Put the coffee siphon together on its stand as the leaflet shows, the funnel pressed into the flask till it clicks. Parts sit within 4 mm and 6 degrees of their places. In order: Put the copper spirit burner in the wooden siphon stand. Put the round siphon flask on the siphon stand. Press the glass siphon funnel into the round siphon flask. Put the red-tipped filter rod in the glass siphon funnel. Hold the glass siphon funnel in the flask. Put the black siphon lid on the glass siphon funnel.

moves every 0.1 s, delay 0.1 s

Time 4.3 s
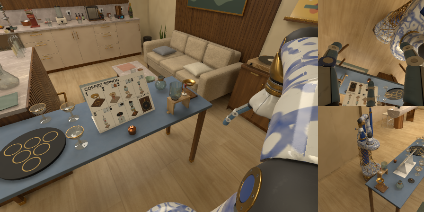C539 R573591326500600499409500459142t500418647i571541647m429541647e531538258

hold
R500497500
R500490500e500491500
R500482500e500482500
R500477500e500477500
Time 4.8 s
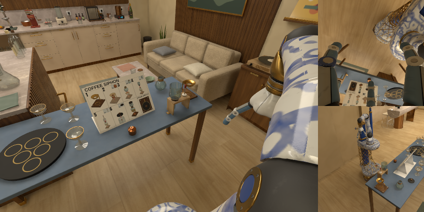C539 R573590326500600500409500459142t500418647i571541647m429541647e531538258

R500477500e500478500
R500480500e500479500
R500487500e500483500
hold
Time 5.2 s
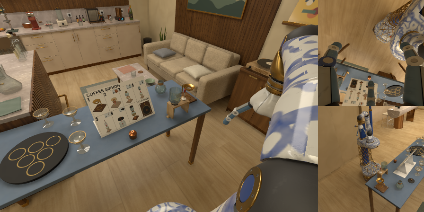C539 R573590326500600499409500459142t500418647i571541647m429541647e531539258

hold
hold
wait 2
Rt500503499i497498500m503498500
Ri484491505m516491505
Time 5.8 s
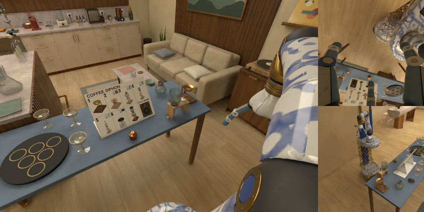C539 R573591326500600499409500459142t500419647i570540647m430540647e531538258

Rt500504500i480489506m520489506
Rt500506500i480489504m520489504
Ri480488502m520488502
Rt500504500i480488500m520488500
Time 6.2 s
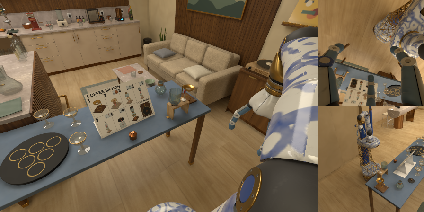C539 R573591326500600499409500459110t500425646i550529652m450529652e531538258

Ri480488499m520488499
Ri481489497m519489497
Ri483490497m517490497
Rt500499500i485491497m515491497
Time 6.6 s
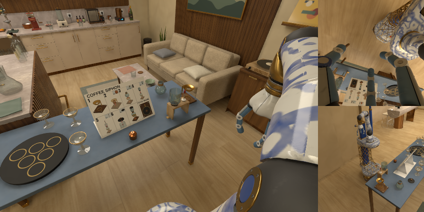C539 R573591326500600499409500459072t500427646i526515651m474515651e531538258

Rt500498500i487492497m513492497
Ri489494497m511494497
R499501500500501500500
R493505497498504499500
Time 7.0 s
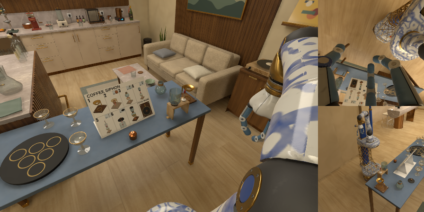C539 R573591326500600499409500459049t500425646i510506647m490506647e531538258

R486511494497508499500
R479517492495512498500
R475521492493515498500
R471524493492517499500
